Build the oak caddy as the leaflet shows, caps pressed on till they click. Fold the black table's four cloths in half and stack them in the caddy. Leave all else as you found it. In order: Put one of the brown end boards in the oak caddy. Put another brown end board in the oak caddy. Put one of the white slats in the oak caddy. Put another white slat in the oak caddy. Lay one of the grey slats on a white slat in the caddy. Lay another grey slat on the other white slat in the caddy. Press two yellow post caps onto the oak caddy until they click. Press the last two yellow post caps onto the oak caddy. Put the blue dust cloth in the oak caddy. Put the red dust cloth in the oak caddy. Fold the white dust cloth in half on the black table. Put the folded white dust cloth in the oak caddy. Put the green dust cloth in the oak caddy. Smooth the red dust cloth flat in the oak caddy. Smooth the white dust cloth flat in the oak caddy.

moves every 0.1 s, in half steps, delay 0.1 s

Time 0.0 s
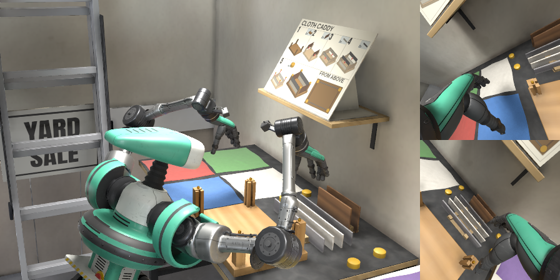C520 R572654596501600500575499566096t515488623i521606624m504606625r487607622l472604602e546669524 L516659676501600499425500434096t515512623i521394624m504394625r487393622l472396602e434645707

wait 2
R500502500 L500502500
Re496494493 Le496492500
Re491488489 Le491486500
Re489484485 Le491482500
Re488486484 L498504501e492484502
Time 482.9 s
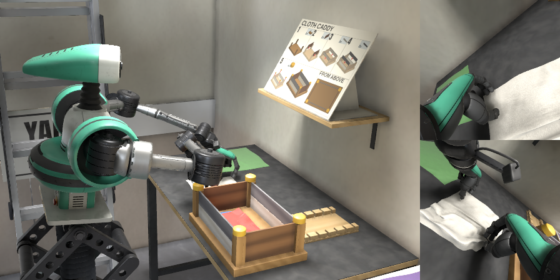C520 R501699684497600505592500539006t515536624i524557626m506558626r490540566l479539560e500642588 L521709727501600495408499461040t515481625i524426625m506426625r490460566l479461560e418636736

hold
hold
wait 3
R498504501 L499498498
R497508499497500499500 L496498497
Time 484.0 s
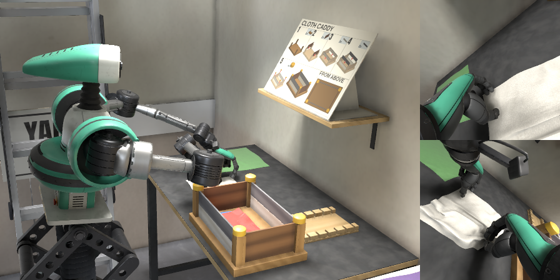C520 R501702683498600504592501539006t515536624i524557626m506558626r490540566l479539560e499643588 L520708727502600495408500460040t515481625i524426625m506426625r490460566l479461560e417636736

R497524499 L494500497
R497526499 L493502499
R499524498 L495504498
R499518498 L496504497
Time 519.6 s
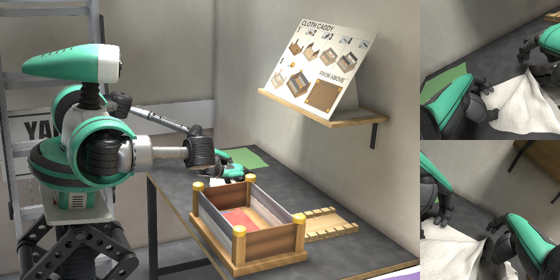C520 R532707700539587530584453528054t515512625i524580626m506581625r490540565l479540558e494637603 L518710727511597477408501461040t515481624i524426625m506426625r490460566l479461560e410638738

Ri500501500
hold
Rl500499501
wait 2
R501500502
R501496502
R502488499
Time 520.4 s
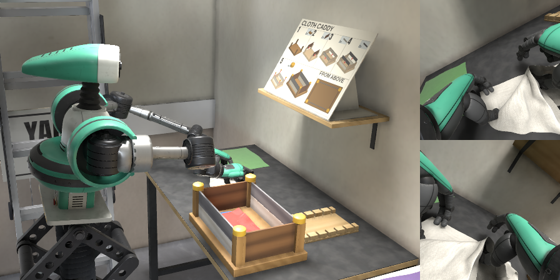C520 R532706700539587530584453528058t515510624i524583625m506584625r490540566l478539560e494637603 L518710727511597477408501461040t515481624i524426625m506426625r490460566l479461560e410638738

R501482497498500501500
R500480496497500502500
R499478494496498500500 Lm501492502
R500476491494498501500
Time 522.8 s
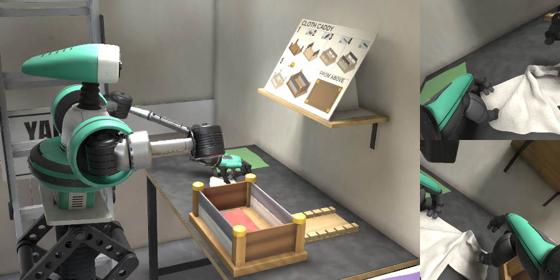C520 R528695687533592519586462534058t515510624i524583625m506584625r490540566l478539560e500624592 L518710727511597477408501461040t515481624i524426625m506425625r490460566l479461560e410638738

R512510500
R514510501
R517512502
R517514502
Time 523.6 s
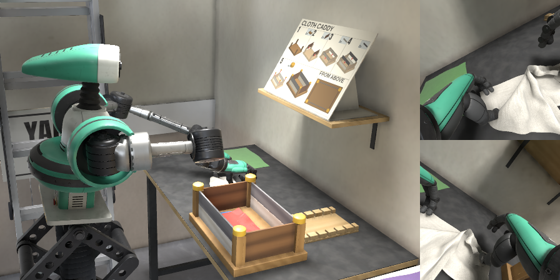C520 R534700688532593519586463535058t515510624i524583625m506584625r490540566l478539560e500627593 L518710727511597477408501461040t515481624i524426625m506425625r490460566l479461560e410638738

R512516500
R508514502
R506510503
R504506503
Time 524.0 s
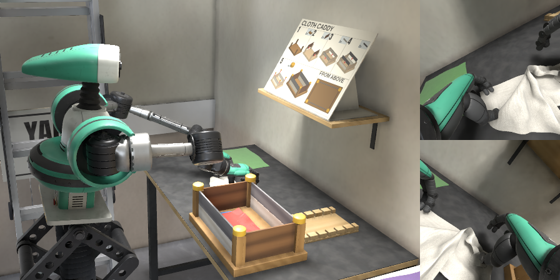C520 R536704688532593519586463535058t515510624i524583625m506584625r490540566l478539560e499629593 L518710727511597477408501461040t515481624i524426625m506425625r490460566l479461560e410638738

R503504501
hold
Lm500493502
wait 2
R501502502
R501506502
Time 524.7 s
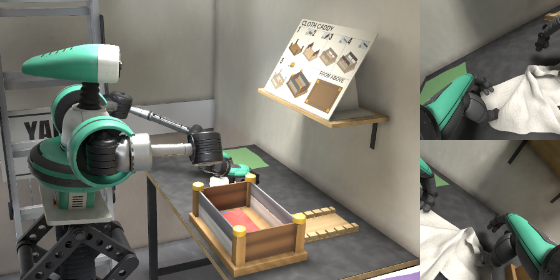C520 R536704688532593519586463535058t515510624i524583625m506584625r490540566l478539560e499630594 L518710727511597477408501461040t515481624i524426625m506425625r490460566l479461560e410638738

R500510500
R500508500
R500506500 Lm500493503
R500506500
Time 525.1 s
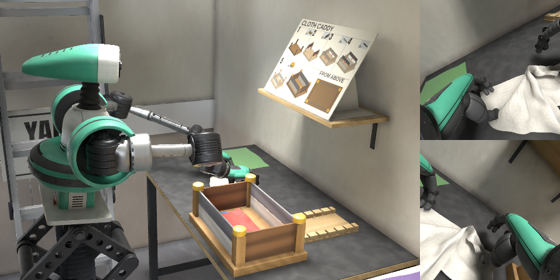C520 R536705688532593519586463535058t515510624i524583625m506584625r490540566l478539560e499630594 L518710727511597477408501461040t515481624i524426625m506426625r490460566l479461560e410638738

R501506502
R503506501
hold
hold
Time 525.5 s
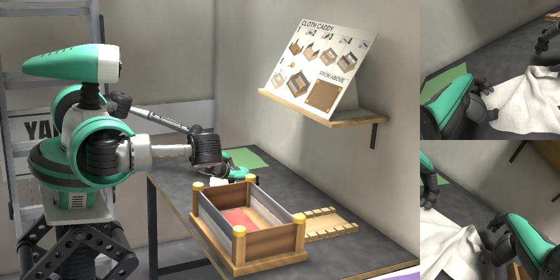C520 R536706688532593519586463535058t515510624i524583625m506584625r490540566l478539560e499631594 L518710727511597477408501461040t515481624i524426625m506426626r490460566l479461560e410638738

Lm500493502
R501502502
R498502501
R496504500
R494504497
R490504494 Lm500492501
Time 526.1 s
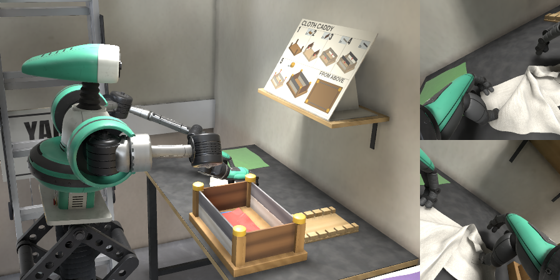C520 R535707688532593519586463535058t515510624i524583625m506584625r490540566l478539560e499631594 L518710727511597477408501461040t515481624i524426625m506426626r490460566l479461560e410638738

R487504493
R487504493
R484504493
R484504493 Lm500493502
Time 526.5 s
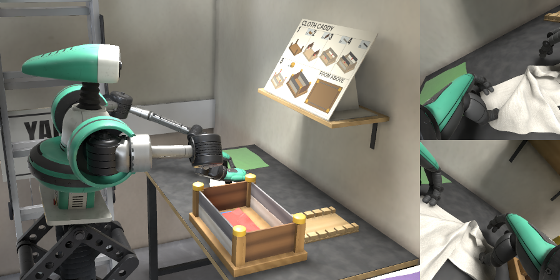C520 R533708686532593519586463535058t515510624i524583625m506584625r490540566l478539560e499631593 L518710727511597477408501461041t515481624i524426625m506425625r490460566l479461560e410638738

R484504493
R484504493500500500500
R486506492
R487508493 Lm500493503
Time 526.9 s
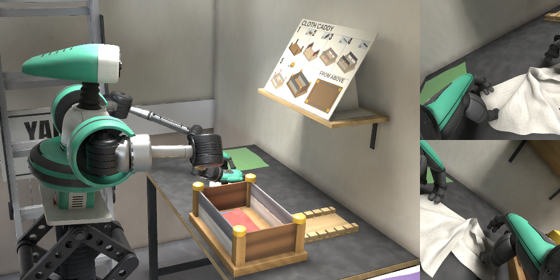C520 R529708684533593519586463535057t515512624i524583625m506584625r490540566l478539560e500631592 L518710727511597477408501461041t515481624i524426625m506425625r490460566l479461560e410638738

R484508493
R484508493t499495501
R485508494t499493501
R488510495t498491501 Lm500493502
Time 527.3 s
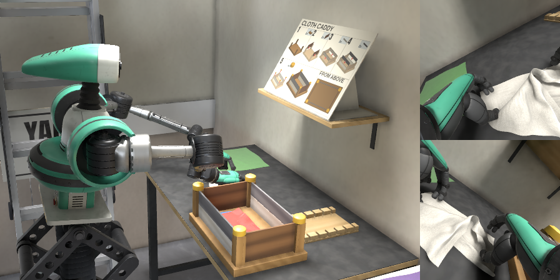C520 R526708683533593519586462534053t516516624i524583625m506584625r490540566l478539560e500631591 L518710727511597477408501461040t515481624i524426625m506425625r490460566l479461560e410638738

R491510496t498489500
R494510497t498487500
Rt498485500
Rt498484500
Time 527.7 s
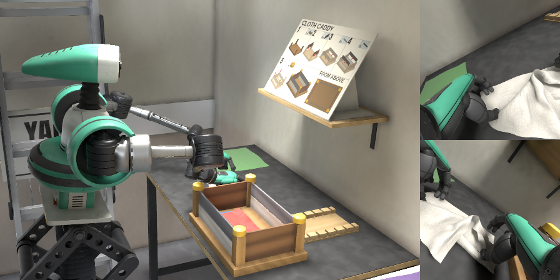C520 R524709682533592519586462534051t516518624i524583625m506584625r490540566l478539560e500631591 L518710727511597477408501461040t515481624i524426625m506425625r490460566l479461560e410638738

Rt498483499 Lm500494502
Rt498481499
Rt498481499
Rt498481499
Rt498481499
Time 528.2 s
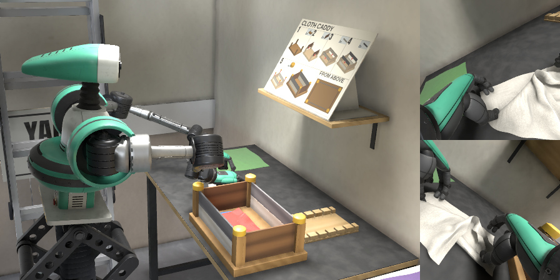C520 R524708682533592519586462534055t515513624i524583625m506584625r490540566l478539560e500631591 L518710727511597477408501461040t515481624i524426625m506425625r490460566l479461560e410638738

Rt498481499
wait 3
Lm499494502
Rt498483498
Rt498484498
hold
Rt499486498 Lm500494502
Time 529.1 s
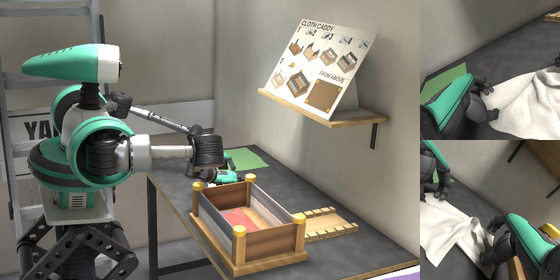C520 R524708682533593519586462534058t515511624i524583625m506584625r490540566l478539560e500631591 L518710727511597477408501461040t515481624i524426625m506425625r490460566l479461560e410638738

Rt499487498
Rt499489498
Rt499490499
hold
R497508499t499489500
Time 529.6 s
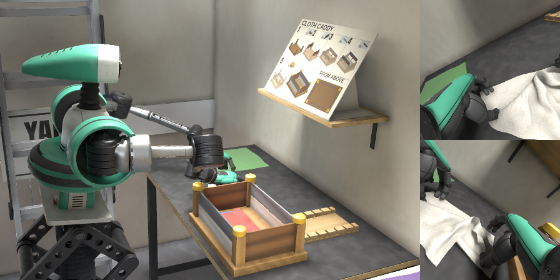C520 R524709682533593519586463534058t515510622i524583625m506584625r490540566l478539560e500631591 L518710727511597477408501461040t515481624i524426625m506425625r490460566l479461560e410638738

R497504499
R498498501 L500508500502500503500m500494502
R498492501498500501500 L500508500505500504500
R495488498497500506500 L500508500505500504500
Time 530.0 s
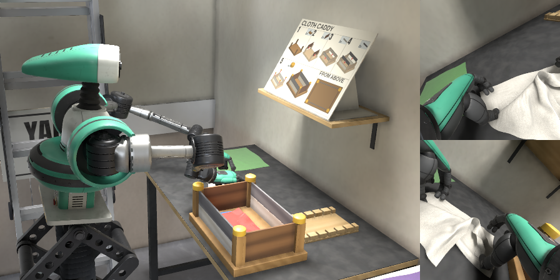C520 R523708682532593519586463535064t515505622i524583625m506584625r490540566l478539560e500631591 L518710727511597478408501461040t515481624i524426625m506425625r490460566l479461560e410638738

R490488494494498515500 L500508500505500504500
R485492494492498518500t500506502 L500508500505500504500
R483494494490500519500t501509502 L500508500505500504500
R483496494491500521500t501509502 L500508500505500504500
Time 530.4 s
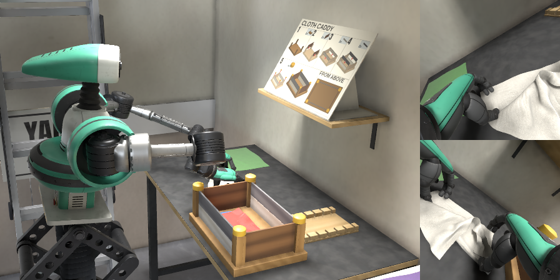C520 R520706680522596514589474537066t514503623i524583625m506584625r490540566l478539560e501628589 L518710726509598482408501461040t515481624i524426625m506426625r490460566l479461560e411638738

R485496494491498521500 L500508500505500504500
R484498493491498521500 L500508500507500505500
R483498494491498521500t500501500 L500506500507500505500
R484502493491500521500 L500506500505500504500
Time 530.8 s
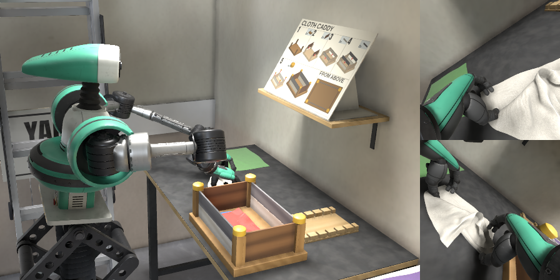C520 R516705678507599508592491539059t515509624i524583625m506584625r490540566l478539560e502625587 L518710726507599487408501461040t515481624i524426625m506426625r490460566l479461560e412638738

R487508493492500518500 L500506500505500504500m500494501
R491514496493500516500 L500506500505500504500
R495516496493500513500 L500506500505500504500
R496514497496500509500 L500506500504500503500
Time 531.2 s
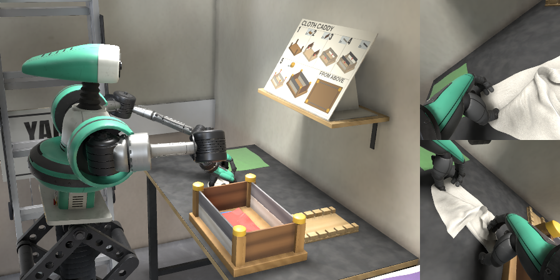C520 R513707677494600502592505539058t515510624i524583625m506584625r490540566l478539560e502625586 L518710726505599490408500461041t515481624i524426625m506425625r490460566l479461560e413638737

R499510498498498505500
R500506500 L501506502501500502500
hold
Lm500495502
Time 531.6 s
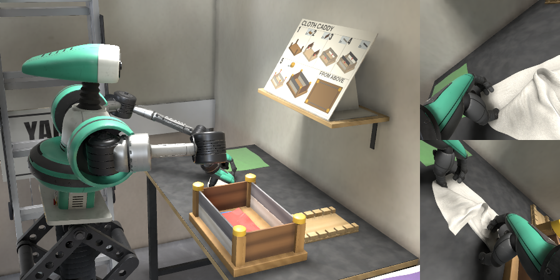C520 R512709676491600501591508540058t515510624i524583625m506584625r490540566l478539560e502626586 L518710726504600492408501461041t515481624i524426625m506425625r490460566l479461560e414638737

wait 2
R500502500
R499504498
R495504496 L498504501
R494504494
R495504496
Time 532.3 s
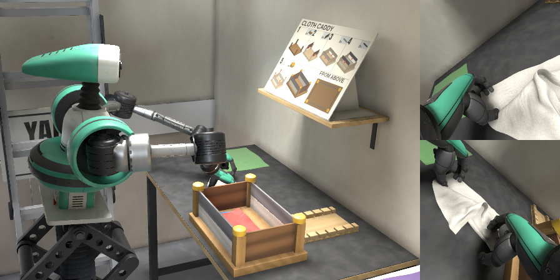C520 R512709676491600501591508540058t515510624i524583625m506584625r490540566l478539560e502626586 L518710726504600492408501461041t515481624i524426625m506425625r490460566l479461560e414638737

R498504497 L501506502
hold
R500502500
R498502501 Lm501495502
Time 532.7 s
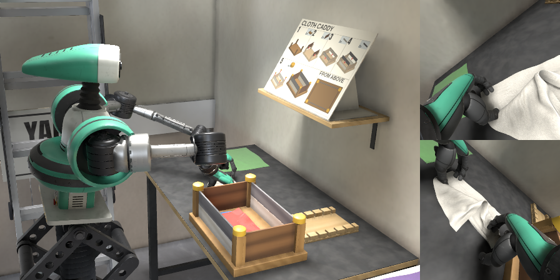C520 R511710675491600501591508540058t515510624i524583625m506584625r490540566l478539560e502627585 L518710726504600492408501461040t515481624i524426625m506426625r490460566l479461560e414638737

R500504500
R500504500 L498504501
L500504500
hold
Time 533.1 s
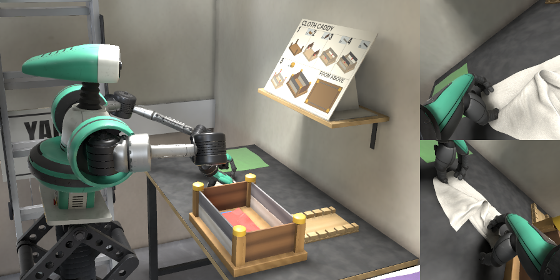C520 R511710675491600501591508540058t515510624i524584625m506584625r490540566l478539560e502627586 L518710726504600492408501461041t515481624i524426625m507425626r490460566l479461560e414638737

R496504497m501500501 Lm500495501
R491504496
R485502494499500503500
R483504494i500498500m500498500 Lm500495501
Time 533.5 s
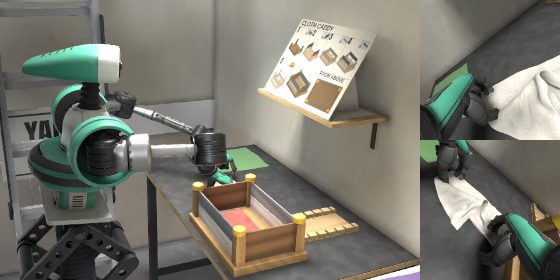C520 R510710674491600501591508540060t515510624i524584625m507585625r490540566l478539560e502627585 L518710726504600492408500461040t515481624i524426625m507426625r490460566l479461560e414638737

R482504492m500497500
R481502490
R482502492
R480502493i499499500m499497500
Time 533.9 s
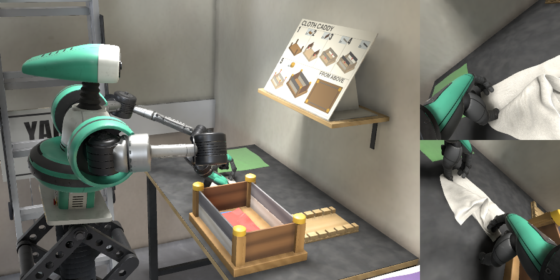C520 R506710672491600501591508540058t515510624i524583625m507584625r490540566l478539560e502626584 L518710726504600492408500461040t515481624i524426625m506425625r490460566l479461560e414638737

R479502491 Lm500495501
R481502490 L500506500
R482502492
R482502492m500499500
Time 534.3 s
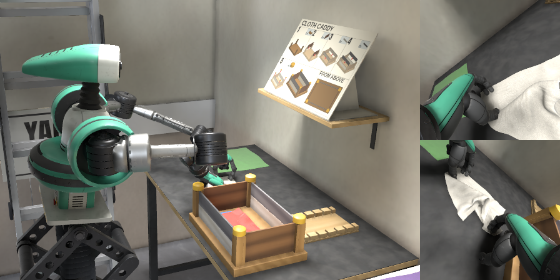C520 R502710671490600501591509540058t515510624i523583625m506582625r490540566l478539560e503626583 L518710726504600492408500461041t515481624i524426625m506425625r490460566l479461560e414638737

R482502492 Lm500496502
R482502492m501500500
R482500492i501499500m500501500
R483502494m500501500
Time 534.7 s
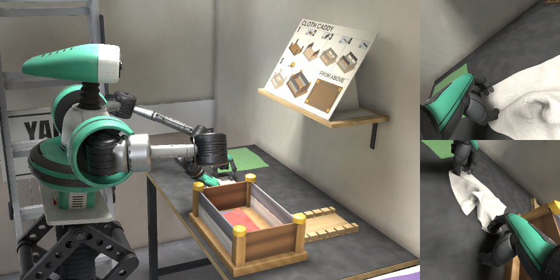C520 R498710669490600501591509540057t515510624i523583625m506582625r490540566l478539560e503626583 L518710726504600492408501461040t515481624i524426625m506426625r490460566l479461560e414638737

R485502494 L498504501
R488502495
R494502497
R496502497 L501506502
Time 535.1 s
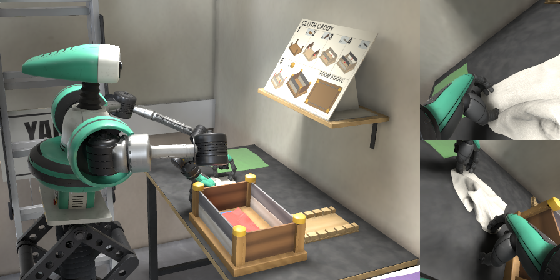C520 R495710667490600501591509540058t515510624i524583625m506583625r490540566l478539560e503626583 L518710726504600492408501461041t515481624i524426625m506425625r490460566l479461560e414638737

hold
Ri499499501
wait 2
Ri500498500
R500502500497500499500
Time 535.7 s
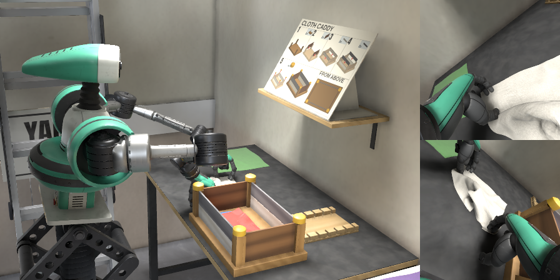C520 R494710667490600501591509540058t515510624i524584626m506583625r490540566l478539560e503626582 L518710726504600492408501461040t515481624i524426625m506426625r490460566l479461560e414638737

R497504499495500498500
R492502498492500498500i499498499
R488502495489498497500
R485502494485498494500 L498504501
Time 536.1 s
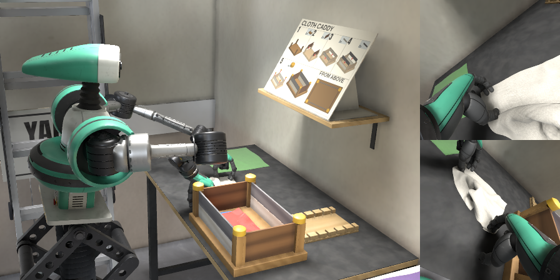C520 R493710667492600497591509540058t515510624i524584625m506583625r490540566l478539560e502626584 L519710726504600492408501461040t515481624i524426625m506426625r490460566l479461560e414638737

R484500495483498494500i500498500 Lm500495501
R484500493486496496500
R485502490492494498500i500497500
R484502488495494498500
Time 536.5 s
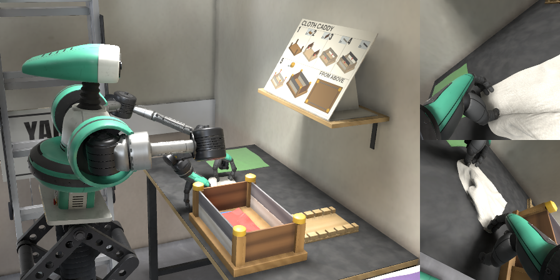C520 R490710665497599487591509542059t515510624i524585625m506583625r490540566l478539560e501625589 L518710726504600492408500461041t515481624i524426625m506425625r490460566l479461560e414638737

R484502488497494499500i500496500
R484502488498494501500
R486502487499494503500i500495500 L501506502
R486502487499492503500 Lm500496502
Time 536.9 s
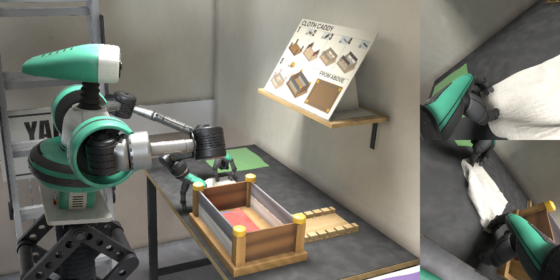C520 R487710662498599485589508546059t515510624i524585625m506583625r490540566l478539560e501624589 L518710726504600492408500461041t515481624i524426625m506425625r490460566l479461560e414638737

R486502487500492500500
R486502487500494500500 L498504501
R486502487498494501500
R486502487498492501500
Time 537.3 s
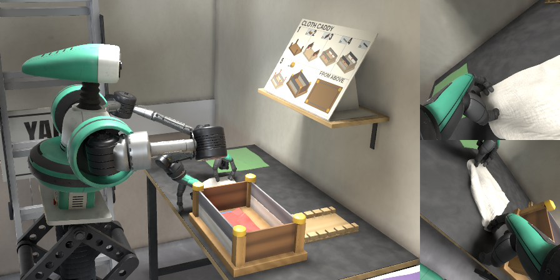C520 R484710659499599485586508550058t515510624i524583625m506583625r490540566l478539560e502623587 L518710726504600492408501461041t515481624i524426625m506425626r490460566l479461560e414638737

R486500487499492503500
R486500487499494503500
R488502491500496500500i500496501 Lm501495501
R493500495500496500500i500499501
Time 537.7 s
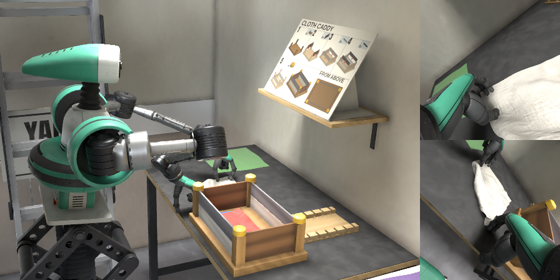C520 R481710657499599485584509554057t515510624i524581625m506583625r490540566l478539560e502622585 L518710726504600492408501461041t515481624i524426625m506425626r490460566l479461560e414638737

R495500496i500503500 L501504502
R498502497500498500500 Lm500496501
L500504500
Ri500502500
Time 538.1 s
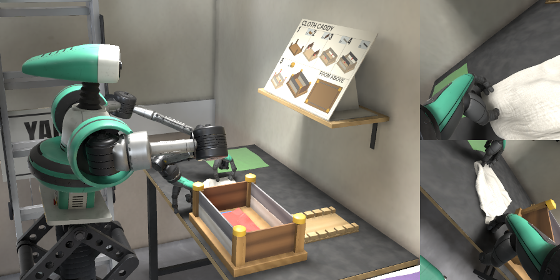C520 R480711656500599485582508556057t515510624i524582625m506583625r490540566l478539560e502622585 L518710726504600492408500461041t515481624i524426625m507425625r490460566l479461560e414638737

Ri500502500
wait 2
R504494503i500503500 L499496503t500506500i500494500m500489501
R505486504 L498486505t500509500i500491500m500485501
R504474507i500501500 L498472508m500486500
R503464510i500499500 L495460507t500504500m500499499
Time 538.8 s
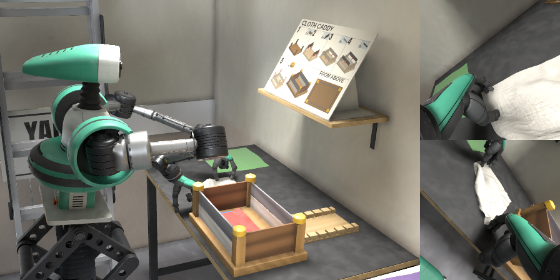C520 R480709656500599485582509556059t515510624i524585625m506583625r490540566l478539560e502621584 L518709726504600492408500461052t515486624i524421625m507416626r490460566l479461560e413637737

R510460513 L487458501503506496500m500505499
R517462514501502502500 L480462493502510492500
R529472518505504502500i500499500 L473474485504514491500
R537484521507506501500 L471486482504516491500
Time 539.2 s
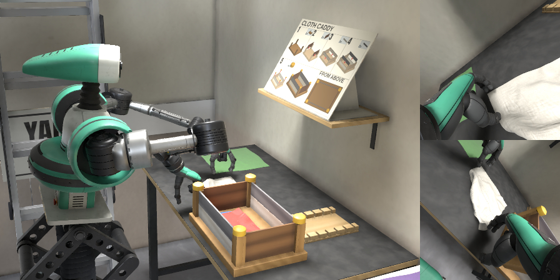C520 R482701659499599485583509556058t515510624i524584625m506583625r490540566l478539560e502617583 L516701727506600493407503464058t515490624i524417625m506416625r490460566l479461560e408634739

R541494520508506502500 L473494481503516489500
R544498521508506502500 L473494481503516489500
R544498521508506502500 L472492479503516489500
R543498520507506501500 L472492479503514489500
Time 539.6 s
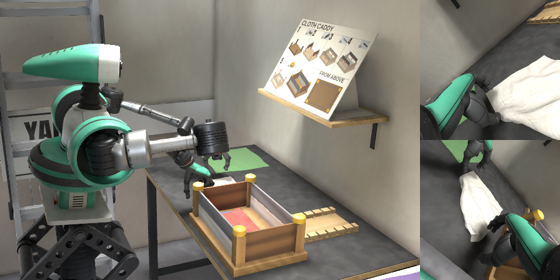C520 R491699664497600491585507552058t515510624i524583625m506583625r490540566l478539560e503618581 L510698723514599496404512476058t515490624i524417625m506416625r490460566l479461560e400634741

R543498520507506501500 L472494479503514489500
R541498520508508502500 L473494481503516489500
R541498520508508502500 L475496480503516489500
R541498520507506501500 L475498480503516489500
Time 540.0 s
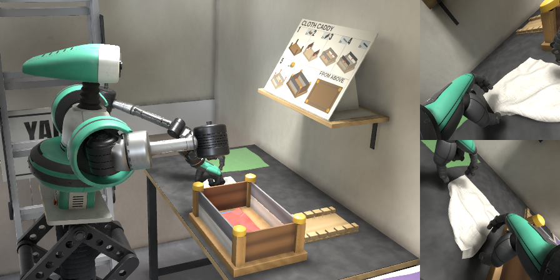C520 R501699669496600496587506548058t515510624i524583625m506583625r490540566l478539560e503619580 L504697718522598497403521488058t515490624i524417625m506416625r490460566l479461560e392634742

R543500520507506501500 L477500479503516489500
R543504520507506501500 L481502478502514487500
R542508518506506499500 L485506477502514487500
R542512518503504498500 L486508478502516487500
